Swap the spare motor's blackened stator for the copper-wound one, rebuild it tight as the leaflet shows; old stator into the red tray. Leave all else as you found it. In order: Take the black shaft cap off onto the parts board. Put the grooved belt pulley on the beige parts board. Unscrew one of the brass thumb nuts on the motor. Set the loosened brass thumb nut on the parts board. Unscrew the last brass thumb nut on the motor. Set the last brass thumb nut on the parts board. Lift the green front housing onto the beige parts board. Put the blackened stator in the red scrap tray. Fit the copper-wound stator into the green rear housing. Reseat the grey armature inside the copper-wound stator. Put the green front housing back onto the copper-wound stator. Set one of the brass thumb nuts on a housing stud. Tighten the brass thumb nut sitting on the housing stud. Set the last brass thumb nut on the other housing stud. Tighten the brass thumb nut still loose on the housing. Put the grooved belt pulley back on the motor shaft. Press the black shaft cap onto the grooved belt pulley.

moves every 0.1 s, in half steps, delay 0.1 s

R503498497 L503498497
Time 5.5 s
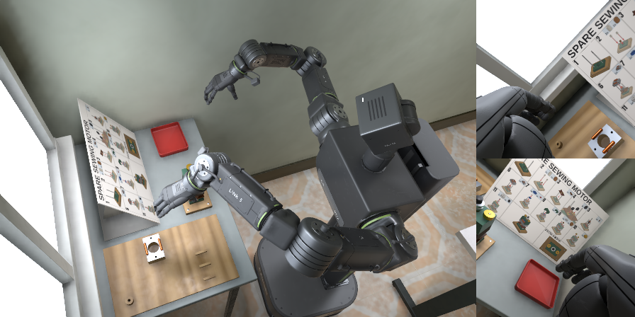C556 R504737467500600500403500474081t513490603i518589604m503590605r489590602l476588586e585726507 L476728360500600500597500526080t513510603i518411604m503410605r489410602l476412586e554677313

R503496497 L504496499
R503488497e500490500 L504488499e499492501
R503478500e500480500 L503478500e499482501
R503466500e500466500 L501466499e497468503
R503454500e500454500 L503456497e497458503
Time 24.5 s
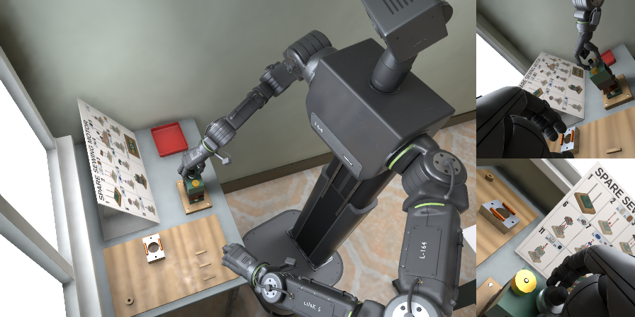C556 R483767407497600499407497464030t512519604i520561605m505561605r491536548l482535544e551719477 L517741327479596521569529434019t512476604i520445605m505445605r492466556l482467550e589658273

Rr500500504l500500502
Rr500500503l500500502
Rr500500503
R503494500r500500502l500500501
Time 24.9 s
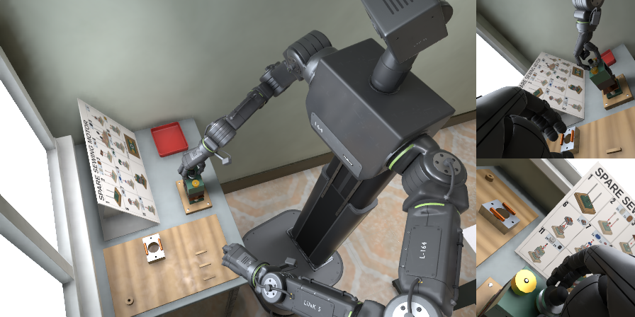C556 R483767407497600499407497464030t512518604i520561605m505561605r492535553l482533547e551719477 L517741327479596521569529434019t512476604i520445605m505445605r492466556l482467550e589658273

R503486500500500497500l500500501
R501478501501500496500r500500501l501500501
R501474501l501500501
R500476503503500497500t500504500i500495500m500495500r500499501l501500502
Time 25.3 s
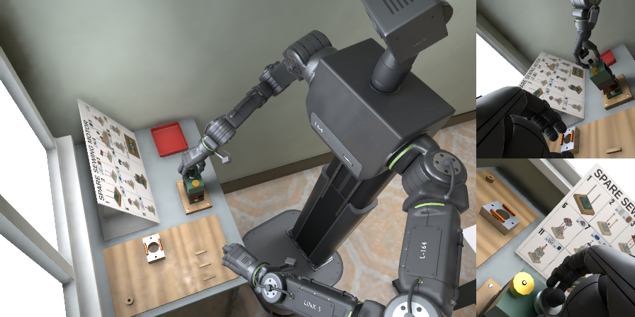C556 R483765407499600499407499464030t512518604i520561605m505561605r492534555l482533548e550719477 L517741327479596521569529434019t512476604i520445605m505445605r492466556l482467550e589658273

R501482501t500510500i500490500m500489500
Rt500510500i500489500m500488500l500500501
Rt500509501i500495500m500495500
Rt500502501i500495500m500496500
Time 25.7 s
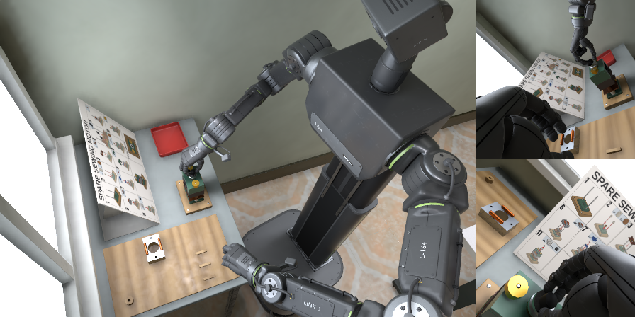C556 R483762408500600501407500464012t512527604i520551605m505551606r492534556l482533550e549718478 L517741327479596521569529434019t512476604i520445605m505445605r492466556l482467550e589658273

Rt500500499i499499499m500498499
Rt501504498i499496499m500495498r500500498l500500499
Rt502510496i499495498m500495497l500500498
R501496501r500500497l501500498
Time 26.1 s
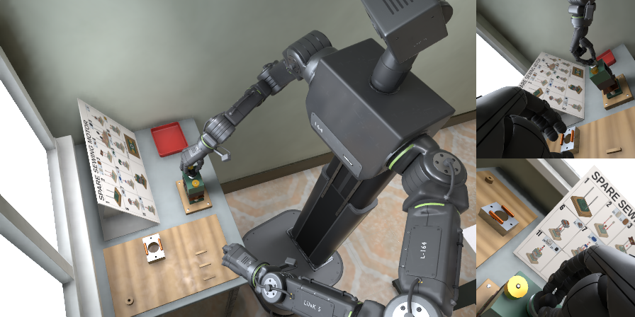C556 R483762408500600501407500464010t513527604i520550605m505549605r492534555l482533549e549718478 L517741327479596521569529434019t512476604i520445605m505445605r492466556l482467550e589658273

R503488500t501511496i499494498m500495498l501500498
R503480500t500510497r500500498l501501498
R503476500r500500498
R501480501r500500498l500500498
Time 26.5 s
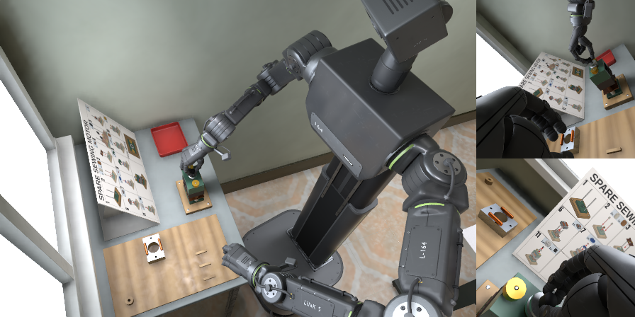C556 R483760407500600501407500464009t513528604i520550605m505549605r492534552l483533547e548718478 L517741327479596521569529434019t512476604i520445605m505445605r492466556l482467550e589658273

hold
R501494501r500500498l500500498
hold
hold
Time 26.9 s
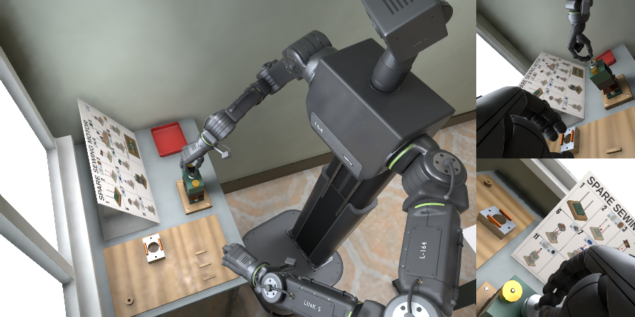C556 R483758408500600500407500464009t512528604i520550605m505549605r492533550l482533545e548718478 L517741327479596521569529434019t512476604i520445605m505445605r492466556l482467550e589658273

R503496486r500501498l500501499
R503494469
R502490443
R504490425
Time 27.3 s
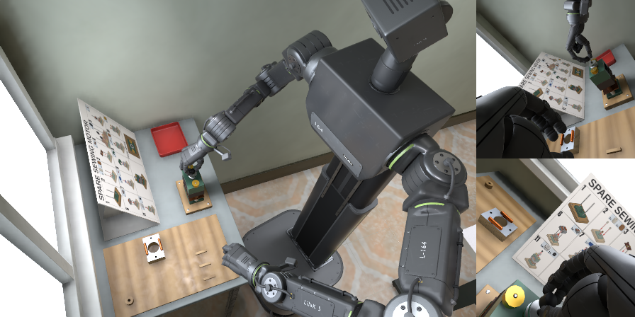C556 R483758405500600501407500464009t512528604i520550605m505549605r492534548l482534544e547719477 L517741328479596521569529434019t512476604i520445605m505445605r492466556l482467550e589658273

R505494404
R509506391e477536407
R513528392r500501499l500501499e485534407
R516554401
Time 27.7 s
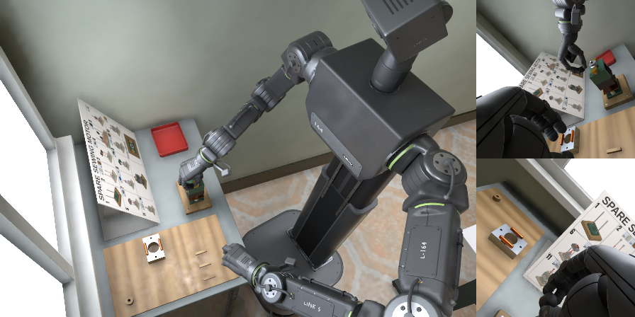C556 R483759387500600501407500464009t512528604i520550605m505549605r492535548l482535543e543726460 L517741327479596521569529434019t512476604i520445605m505445605r492466556l482467550e589658273

R520580416
R525598429
R526610439
R526616445
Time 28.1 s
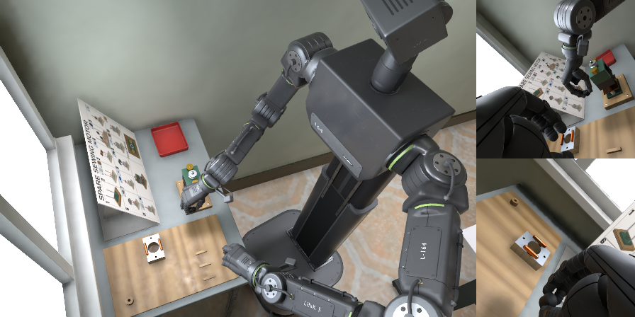C556 R486773374500600501407500464009t512528604i520550605m505549605r492535547l482535543e545730448 L517741327479596521569529434019t512476604i520445605m505445605r492466556l482467550e589658273

R522614452e508508449
R521608459e488502458
R514594474e483498469
R510578487e480496478
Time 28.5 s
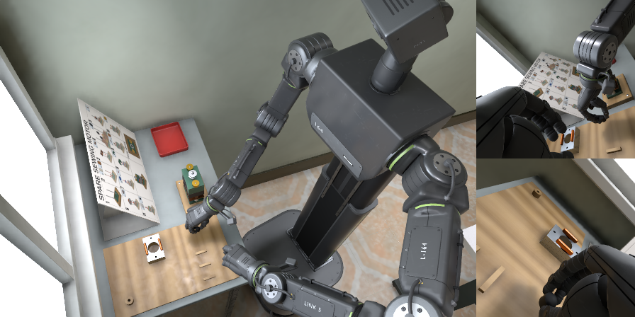C556 R490791366500600501407500464009t512528604i520550605m505549605r492535547l482535543e545731440 L517741327479596521569530434019t512476604i520445605m505445605r492466556l482467550e589658273

R506558497e480496486
R501542501t500507498i499496499m500497499r500501500e480496492
R500524503t500503500i500499500m500499500
R500510503t500499500i500501500m500501500r500499500
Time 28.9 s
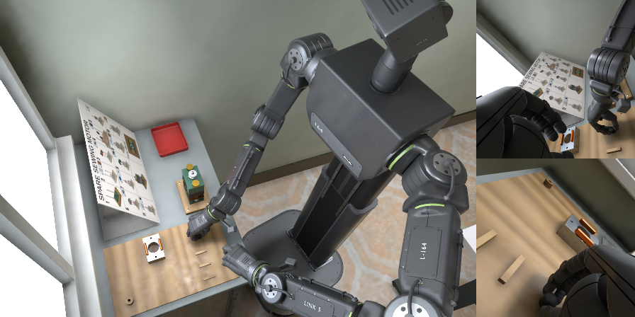C556 R490799365500600501407500464009t512528604i520550605m505549605r492536547l482535543e543730439 L517741327479596521569530434019t512476604i520445605m505445605r492466556l482467550e589658273

Rt500499500i500501500m500501500r500499500
Rt500498500i500502500m500502500
Rt500498500i500503500m500502500
Rt500496500i500504500m500504500
